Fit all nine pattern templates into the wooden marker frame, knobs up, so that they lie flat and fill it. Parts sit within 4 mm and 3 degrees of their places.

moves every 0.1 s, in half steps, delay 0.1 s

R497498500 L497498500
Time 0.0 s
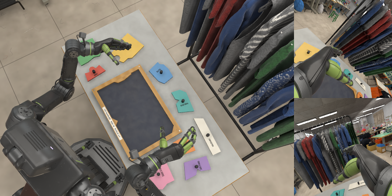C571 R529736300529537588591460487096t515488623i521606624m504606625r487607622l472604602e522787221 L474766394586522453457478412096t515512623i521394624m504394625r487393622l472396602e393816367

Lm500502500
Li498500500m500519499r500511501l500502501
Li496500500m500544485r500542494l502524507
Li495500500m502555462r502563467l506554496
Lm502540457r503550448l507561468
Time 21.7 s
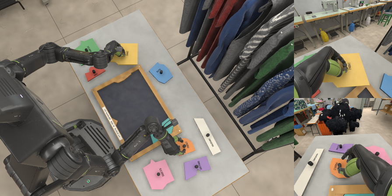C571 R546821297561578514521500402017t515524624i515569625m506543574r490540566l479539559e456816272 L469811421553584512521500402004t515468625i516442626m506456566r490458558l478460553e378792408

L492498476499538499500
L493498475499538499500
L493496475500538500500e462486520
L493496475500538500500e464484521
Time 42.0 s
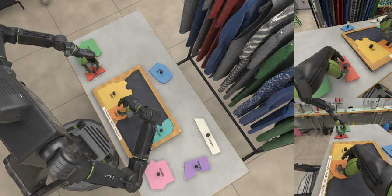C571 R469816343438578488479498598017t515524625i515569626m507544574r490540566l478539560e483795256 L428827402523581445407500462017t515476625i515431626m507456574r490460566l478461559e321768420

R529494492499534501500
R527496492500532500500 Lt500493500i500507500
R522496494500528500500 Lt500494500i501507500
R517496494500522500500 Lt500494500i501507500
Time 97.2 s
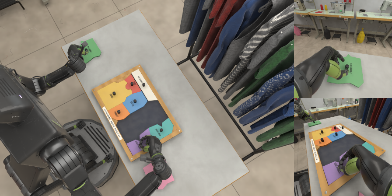C571 R496826303441578520532499595004t516532624i516559626m507544566r490542558l478541553e463790219 L413821430533580551584500446017t515476624i515431625m506457574r490460566l479461559e354818372

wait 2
Rt501504499i501496499
Rt500499500i500499500
Rt500498500i500502500
Rt499496500i499504500
Rt500495500i499508499m500500502r500500502l500499501
Rt499498500m500498504r500500503l500500503
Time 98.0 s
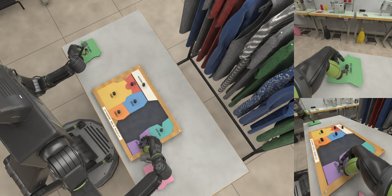C571 R496827302441578520532499595008t516530624i516561626m507544565r490542558l478541553e463790219 L413821430533580551584500446017t515476624i515431625m506457574r490460566l479461559e354818372

Rt500499500i500504500m500498504r500500504l500498505
Rm500499504
Ri500499500r500500502l500500502
Rm499500502r500500502l501500502
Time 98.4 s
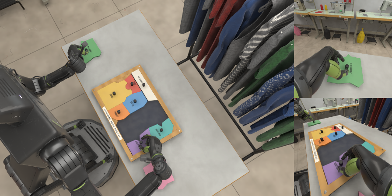C571 R496827302441578520532499595013t515527624i515567626m507542571r490542563l478539558e463790219 L413821430533580551584500446017t515476624i515431625m506457574r490460566l479461559e354818372

Rm499500502
hold
Rm500501502r500499501
R497488500t500497500i500503500 L499504504
R497472500m500501501r500499501 L499516507
R503454497500508500500i500502500m500501501 L500524511
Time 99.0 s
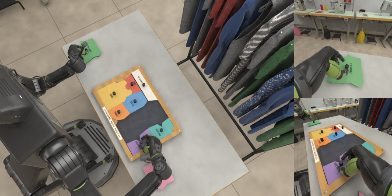C571 R496826302441578520532499595013t515527624i515567625m506542573r490541565l479539559e463789219 L413821430533580551584500446017t515476624i515431625m506457574r490460566l479461559e354818372

R511440494500522500500 L502526513
R517448491500530500500 L503522511
R519470488500534500500 L502516507
R519488488500538500500 L500508506t500496500i500505500
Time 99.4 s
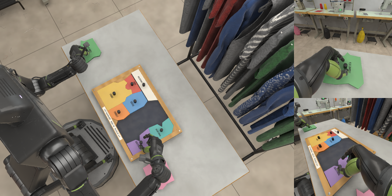C571 R498815301445578528545499589017t515524624i515569625m506543574r490540566l479539559e461786215 L414827433533580551584500446017t515476624i515431625m506457574r490460566l479461559e353819371

R521494489500538500500
R519494491500534500500 Lt500496500i500505500
R517494491500530500500 Lt500496500i500505500
R512494492500522500500 Li500505500
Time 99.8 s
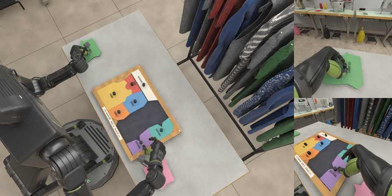C571 R503813299455578543568499574017t515524624i515569625m506543574r490540566l479539559e453787212 L414828433533580551584500446011t515472624i515435626m506457574r490460566l479461559e353819371

R507496496500514500500 Lt500497500i501506500
R503498500500508500500 Lt500497500i501506500
R500498500 Lt500496500i501506500
Lt500497499i500504498
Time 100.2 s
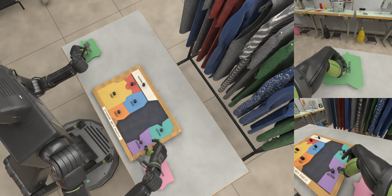C571 R506813298460578548576499565017t515524624i515569625m506543574r490540566l479539559e450788211 L414828433533580551584500446005t515469624i516441626m506457574r490460566l479461559e353819371

R499498501500500500500 Lt500494498i500506497m500500497r500500497l500500497
hold
Lt500492498i501508498m500500497r500500497
Lm500500497r500500497l501499498
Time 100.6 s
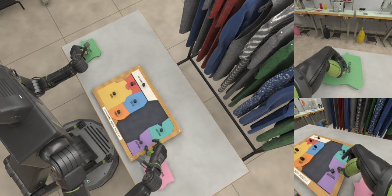C571 R506813298460578548577499564017t515524624i515569625m506543574r490540566l479539559e450788211 L414828433533580551584500446004t515469624i516442625m506457572r490460563l479461557e353819371

Lm500500497l501499498
hold
L499502504m500500497r500499498l500500498
hold
hold
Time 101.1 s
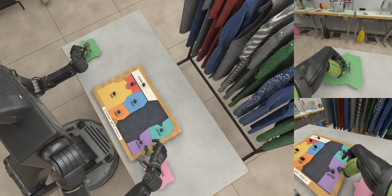C571 R506813298460578548576499564017t515524624i515569625m506543574r490540566l479539559e450788211 L414828434533580551584500446004t515469624i516443626m506456568r490459560l479460554e353819371

Lm500499498r499499499l500499499
hold
L499498501
R503498500500506500500 L499488501
R506496497500514500500 L499470501
R511494494500522500500 L501444499500502500500
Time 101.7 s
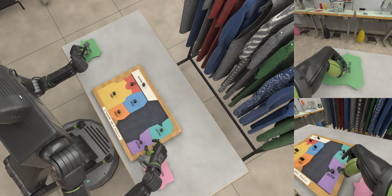C571 R506813298461578549578499563017t515524624i515569625m506543574r490540566l479539559e449788211 L414827434533580551584500446005t515469624i516442626m506455565r490458558l478459553e354819371

R517494491500528500500 L504428493501508499500t502492499
R518494489500532500500 L512438478500520500500e508494521
R517492491500536500500 L523454467500530500500e495496514
R518492489500536500500 L527478459500536500500e485500502
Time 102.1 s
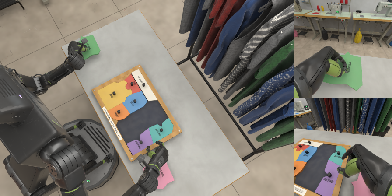C571 R510812296471578556589499546017t515524624i515569625m506543574r490540566l479539559e445790210 L416815431537580548580500440005t514469625i516442626m506455565r490458558l478459553e357818375

R518492489500536500500 L527492459500538500500e480506481
R519492491500536500500 L527500459500540500500e483510468
R518492492500536500500 L530498459500540500500
R518494492500536500500 L528498461500538500500
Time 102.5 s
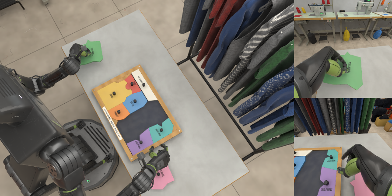C571 R515810294488577562598499520017t515524624i515569625m506543574r490540566l479539559e440793212 L423812422548580536559500420005t514469625i516442626m506455565r490458558l478459553e353818372

R518492492500536500500 L527498462499538499500
R515492492500536500500 L528500461499538499500t503492498
R515492492500536500500 L530500459499538499500e476496511
R512494492499536499500 L528498461500538500500
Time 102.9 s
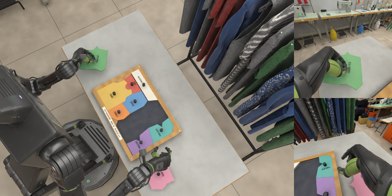C571 R520809292505577564600500492017t515524624i515569625m506543574r490540566l479539559e437800218 L430812412557580520533500406005t515469625i516442626m506455565r490458558l478459553e349819371

R510494493499536499500 L528498461500538500500
R508492491500536500500 L528498461499538499500
R507492493500536500500 L528498461499538499500
R507492493500536500500 L528498461500538500500e489492523
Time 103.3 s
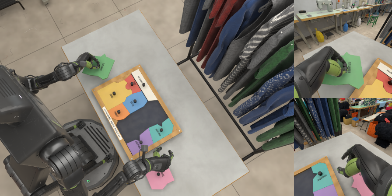C571 R523808289523577560594499465017t515524624i515569625m506543574r490540566l479539559e435807226 L437812402560580503505500400005t516469625i516442626m506455565r490458558l478459553e345818374

R504494493499536501500 L528498461500538500500e492490526
R504494493500536500500 L528498461499538499500e495492526
R504492493500536500500e514520541 L528498461499538499500
R503492491500536500500 L527498459500538500500
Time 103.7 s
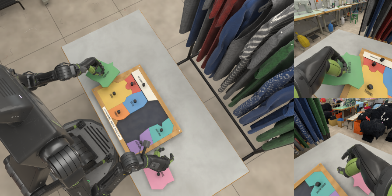C571 R525807287539577552580500440017t515524624i515569625m506543574r490540566l479539559e436812237 L443812392559580486476500403005t516469625i516442626m506455565r490458558l478459553e344816379

R504492490500534500500 L528498458500538500500
R504494493500530500500 L527498459499538499500
R504494496500526500500 L525498458499538499500
R501496499500518500500 L525498458500538500500
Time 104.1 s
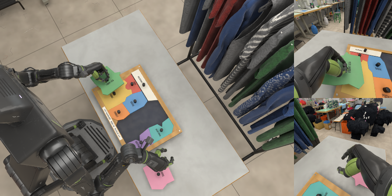C571 R527805284550576540562500422017t515524624i515570625m506543574r490540566l479539559e440816246 L450812382552580469449500414005t516469625i516442626m506455565r490458558l478459553e346814384

R500496497499512501500 L527496457500538500500t500492498i501507498
L528496458499538499500
R500498500 L528498455499538499500
L528498455500538500500
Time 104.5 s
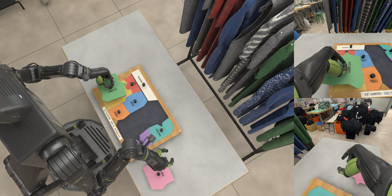C571 R527805284554577535554500416017t515524624i515570625m506543574r490540566l479539559e442817250 L455812372541580456427500432005t515469625i516442626m506455565r490458558l478459553e351812389

L527496457500538500500
L528496458499538499500
L528498458499538499500
L528498455500538500500
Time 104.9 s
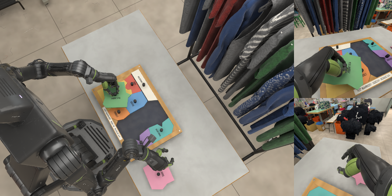C571 R527805284554577535554500416017t515524624i515569625m506543574r490540566l479539559e442817250 L462812362527580446410500456005t515468625i516442626m506455565r490458558l478459553e359809393

L528496455500538500500
L528496455500538500500
L528496455500538500500
L527496454499538499500
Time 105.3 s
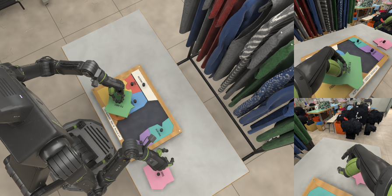C571 R527805284554577535554500416017t515524624i515569625m506543574r490540566l479539559e442817250 L468812352509580441401500484005t515468625i516442626m506455565r490458558l478459553e371805396

L527496454499538499500e560472506
L527496454500538500500e564468502
L528496455500536500500e566472488
L528496452499538499500
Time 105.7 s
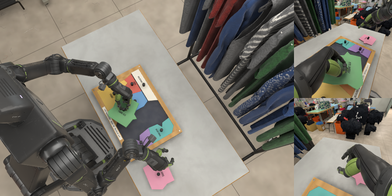C571 R527805284554577535554500416017t515524624i515570625m506543574r490540566l479539559e442817250 L474812341492580440401500514005t515468625i516442626m506455565r490458558l478459553e385800396

L527496454500538500500
L527496454500538500500
L527500454499536499500e567456475
L520518461499530499500t502492498e555454485
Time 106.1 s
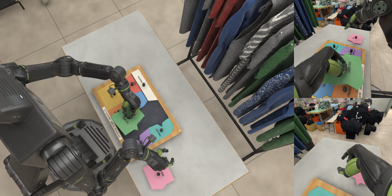C571 R527805284554577535554500416017t515524624i515570625m506543574r490540566l479539559e442817250 L480812331474580445409500542005t515468625i516442626m506455565r490458558l478459553e400793390

L513536474501520499500e539466487
L507538487501510499500e520480494
L501528499e509488503
L499516501e504490507
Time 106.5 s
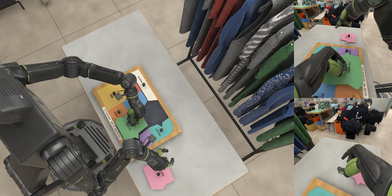C571 R527805284554577535554500416017t515524624i515570625m506543574r490540566l479539559e442817250 L483819325466580450418500557005t515468625i516442626m506455565r490458558l478459553e409786387

L497506500e503492506
L497500500
hold
hold
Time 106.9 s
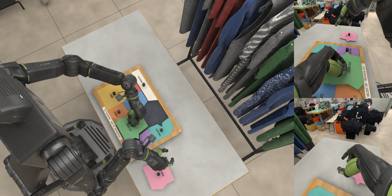C571 R527805284554577535554500416017t515524624i515569625m506543574r490540566l479539559e442817250 L483821325466580450418500557005t515468625i516442626m506455565r490458558l478459553e409784388

hold
hold
hold
L497494500
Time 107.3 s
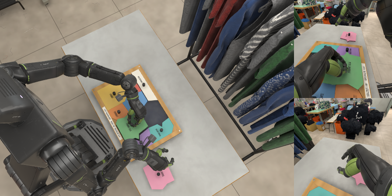C571 R527805284554577535554500416017t515524624i515569625m506543574r490540566l479539559e442817250 L483822325466580450418500557005t515468625i516442626m506455565r490458558l478459553e409785388

hold
hold
hold
L498496496
